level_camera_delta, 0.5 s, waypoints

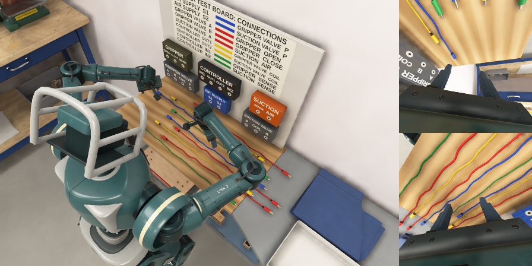R 41 993 697, 17 98 7, -35 0 94, 64. L -257 967 982, -15 87 48, -96 0 -29, 63. Base. Camera 1105, -1 81 59, 100 1 0

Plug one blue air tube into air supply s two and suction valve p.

R560515503502542484476 L515529538500480500476 B500500500
